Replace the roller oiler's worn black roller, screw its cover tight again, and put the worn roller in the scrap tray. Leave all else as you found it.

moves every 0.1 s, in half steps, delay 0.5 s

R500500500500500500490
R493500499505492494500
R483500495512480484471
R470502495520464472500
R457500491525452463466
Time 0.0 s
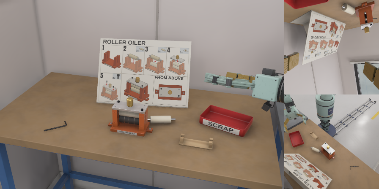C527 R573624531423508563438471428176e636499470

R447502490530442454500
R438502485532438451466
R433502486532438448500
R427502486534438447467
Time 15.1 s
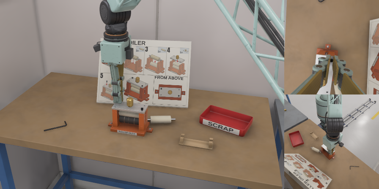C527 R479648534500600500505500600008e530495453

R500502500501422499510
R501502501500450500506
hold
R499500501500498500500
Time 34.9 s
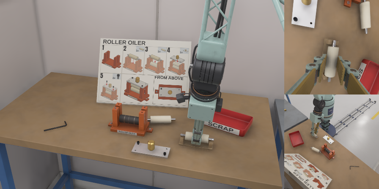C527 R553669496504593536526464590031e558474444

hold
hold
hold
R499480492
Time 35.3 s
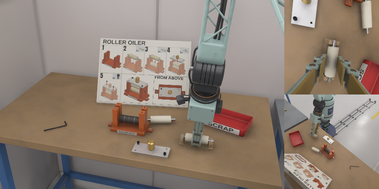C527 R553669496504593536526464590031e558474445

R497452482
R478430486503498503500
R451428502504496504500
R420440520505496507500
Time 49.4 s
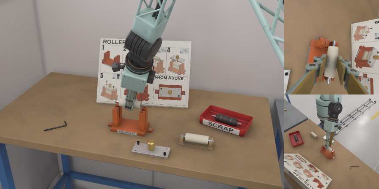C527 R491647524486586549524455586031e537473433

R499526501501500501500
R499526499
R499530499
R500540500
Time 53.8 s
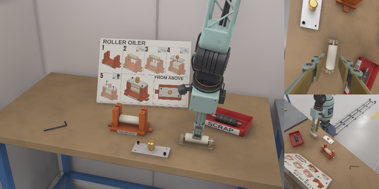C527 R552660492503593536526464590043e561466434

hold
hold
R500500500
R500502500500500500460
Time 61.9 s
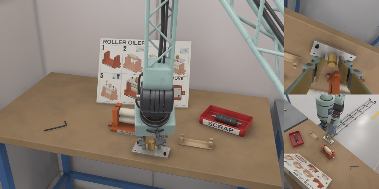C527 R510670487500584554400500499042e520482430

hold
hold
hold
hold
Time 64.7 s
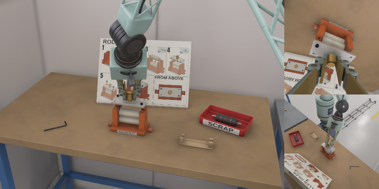C527 R490640525499584555400500499025e533472427

hold
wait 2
R499512501
R499524501
R500526503
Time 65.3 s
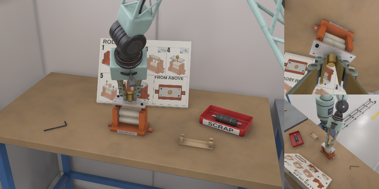C527 R491640525500584554400500499025e533472427

R500516500
R500512497
R500512500
R500506500
hold
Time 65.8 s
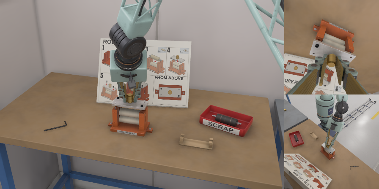C527 R490644525500584554400500499025e531474429

hold
R500502500500500500515
hold
hold
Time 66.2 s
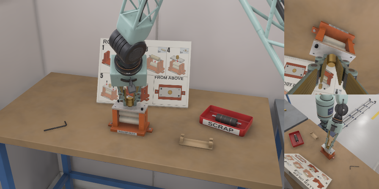C527 R490646525499584555400500499025e530475430

hold
hold
hold
R501490493
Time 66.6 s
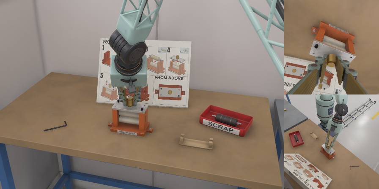C527 R490646525500584555400500499026e530475430

R500470482500502500500
R503458476497508503496
R506466481493520505500
R508478491491530508500
R507482493488534508495
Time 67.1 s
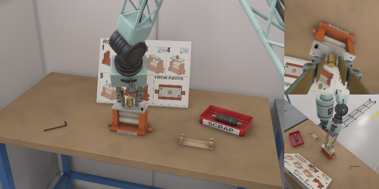C527 R490646525500584555400500499040e530475430

R512482492485538511500
R512486495484542512500
R515492498484544512495
R515496498481552515500
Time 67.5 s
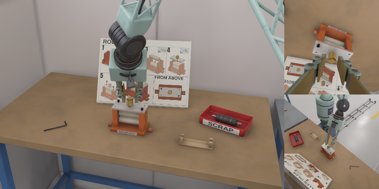C527 R491639521502585552400497509036e533470424

R520500496478562518500
R522506496476568521495
R524516494474572523500
R524524494474572523497
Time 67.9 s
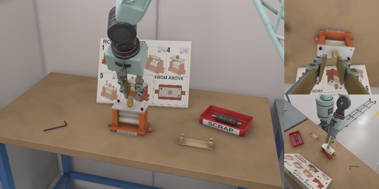C527 R494635520508590542408491537028e535469425

R520532496474568520500
R515536498478558518500
R511536499484544515500
R510532498488528511500
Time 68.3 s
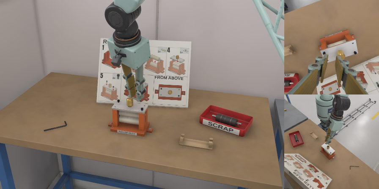C527 R498636518510597520441489580021e538472431

R506530500493514505500
R501528501499504501496
R500514500
hold
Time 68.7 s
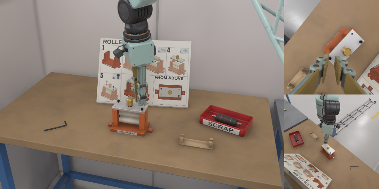C527 R501643518502600503481498598018e542477441

hold
hold
hold
R513502501
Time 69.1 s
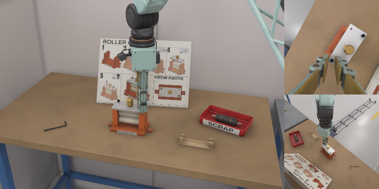C527 R502648518500600500487500599018e543480444

R524502506
R522502511
R505502515
R485502508
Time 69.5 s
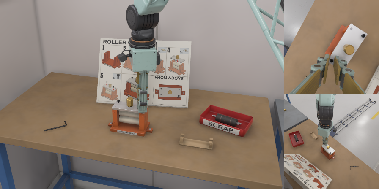C527 R502648518500600500487500599014e543480444

R469502505
R459502504
R459502501
R475502489
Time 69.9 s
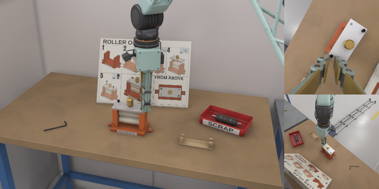C527 R506648519500600499487501599016e545480446

R492502479
R515502484
R529502494
R540502498
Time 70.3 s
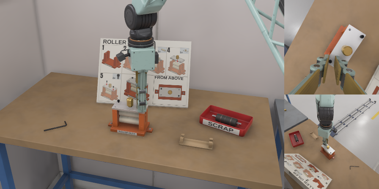C527 R499648518501600500487501599016e541481445

R538502499
R523502510
R507502519
R487502518
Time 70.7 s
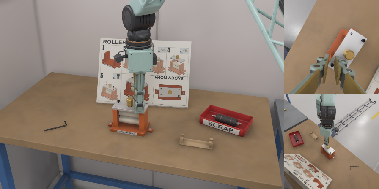C527 R501648516500600501487499599017e542479443

R469502508
R458502503
R456502501
R470502489
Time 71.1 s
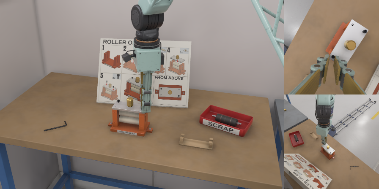C527 R505648519500600500487500599016e545479445

R486502480
R513502482
R529502494
R538502496
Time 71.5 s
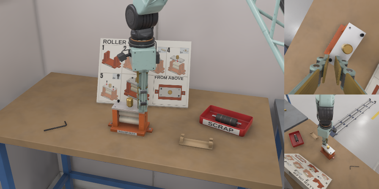C527 R500648518501600500488500599016e541481445

R540502500
R523502510
R508502521
R485502516
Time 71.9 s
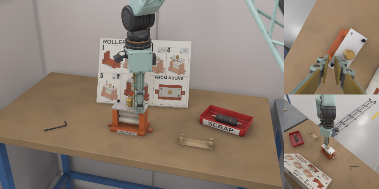C527 R501648517500600502487498599017e542479443

R469502508
R460502502
R462502501
R477502490
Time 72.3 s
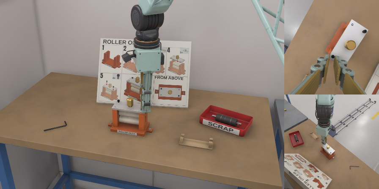C527 R505648519500600501487499599015e545479445

R492502479
R513502482
R529502494
R540502498
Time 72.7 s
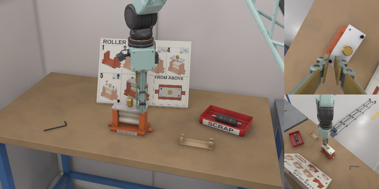C527 R500648518501600499487501599016e541481445

R538502499
R523502510
R508502521
R486502519
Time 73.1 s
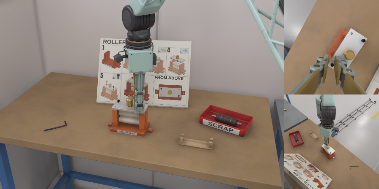C527 R501648517500600501487499599017e542479443

R471502506
R458502503
R455502500
R474502490
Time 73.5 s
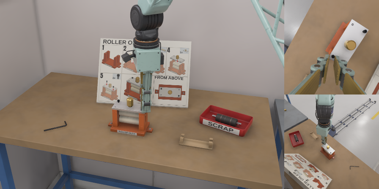C527 R506648519500600501487499599015e545479445

R490502481
R513502482
R529502494
R540502498
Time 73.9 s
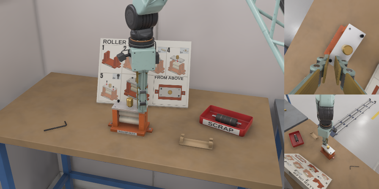C527 R500648518501600501487500599016e541481445

R541502499
R525502508
R508502521
R487502518
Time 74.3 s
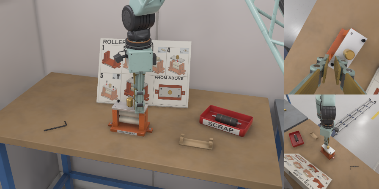C527 R500648517500600501487499599016e542479443

R471502506
R460502502
R462502501
R474502490
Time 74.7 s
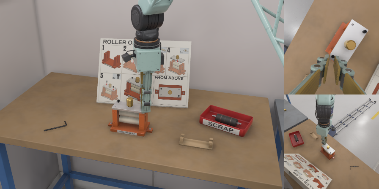C527 R505648519499600501487499599015e545479445

R489502479
R513502482
R529502494
R540502498
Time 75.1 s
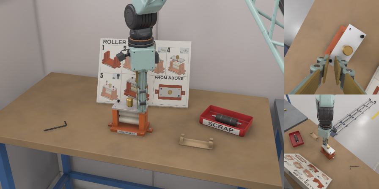C527 R500648518502600499487502599016e541481445

R538502499
R526502510
R508502521
R485502516
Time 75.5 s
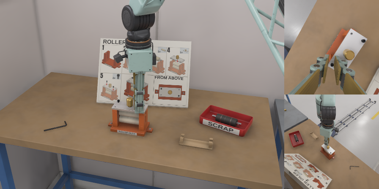C527 R501648517500600501487499599017e542479443

R469502508
R460502502
R460502502
R471502496
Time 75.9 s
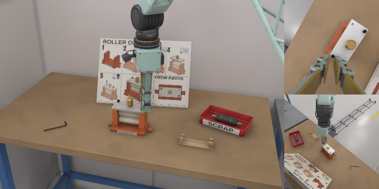C527 R505648519500600500487500599017e545479445

R490502494
R510502495
R525502498
R523502501
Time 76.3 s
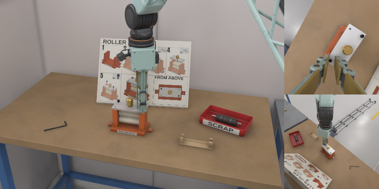C527 R500648518502600499487502599016e541482445

hold
hold
hold
R496478502
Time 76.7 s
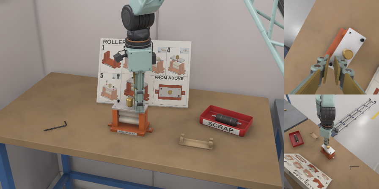C527 R502648518500600500487500599014e542480444

R492454506
R477430517500498500500
R458426529500496500503
R435446546499496499500
R421476556499496499500
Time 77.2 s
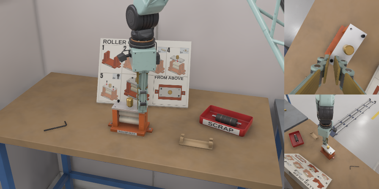C527 R502647518500600500487500599014e543479444

R423526557499494499500
R438558546
R457566531
R476558518503498503500
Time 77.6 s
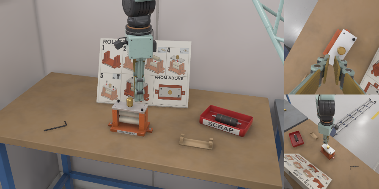C527 R496634522500600501486499599015e541478441

R491542508504498504500
R497536503
R499520501
R500506500
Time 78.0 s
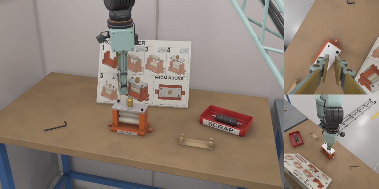C527 R481639533502600498483502598017e531492451

R500502500501500501497
hold
hold
hold
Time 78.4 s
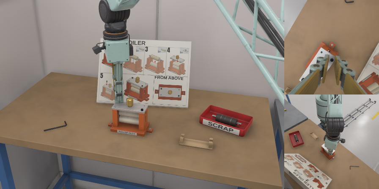C527 R479648534501600500482500598017e530495453

hold
hold
hold
R513502503
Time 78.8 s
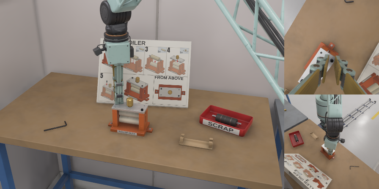C527 R479648534500600500482500598015e530494453

R523502507
R519502512
R504502514
R483502507
R470502503
R459502501
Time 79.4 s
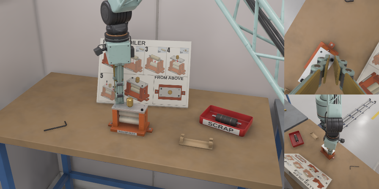C527 R482648535500600500482500598014e531494453

R459502498
R475502489
R493502481
R513502482
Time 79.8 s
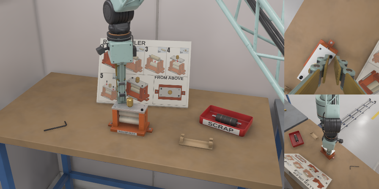C527 R479648535500600499482501598017e531495454

R528502495
R540502500
R544502504
R526502513
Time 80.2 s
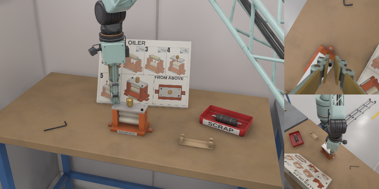C527 R475648533501600500482500598014e528495452

R508502521
R487502518
R472502505
R459502501
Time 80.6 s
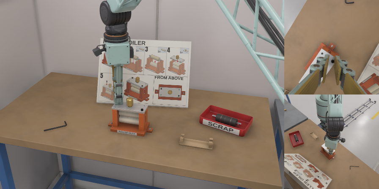C527 R481648534500600501482499598016e531493452

R459502498
R471502488
R492502479
R515502484
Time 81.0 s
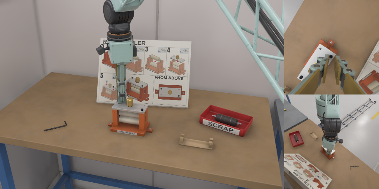C527 R480648536500600499482501598017e531496454

R528502495
R540502500
R538502502
R523502513
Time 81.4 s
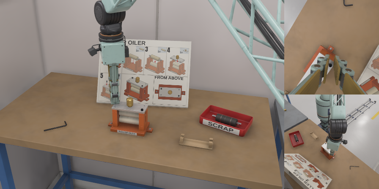C527 R475648533500600501482499598016e527495452

R506502521
R484502518
R470502503
R462502501
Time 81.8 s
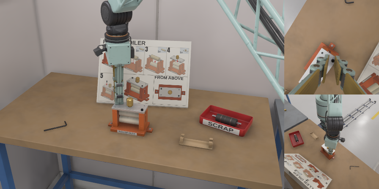C527 R481648534499600502482498598016e532493452

R462502498
R475502489
R493502481
R515502484
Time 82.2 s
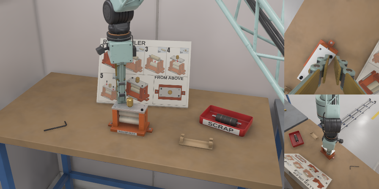C527 R479648535500600499481501598017e530496454

R528502495
R540502500
R540502503
R525502511
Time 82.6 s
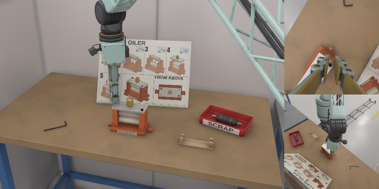C527 R475648533501600500482500598014e528496452

R510502522
R487502518
R470502503
R459502501
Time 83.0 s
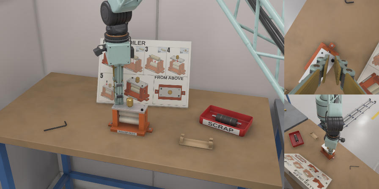C527 R481648534499600501482499598016e531493452

R462502498
R474502490
R489502479
R509502484
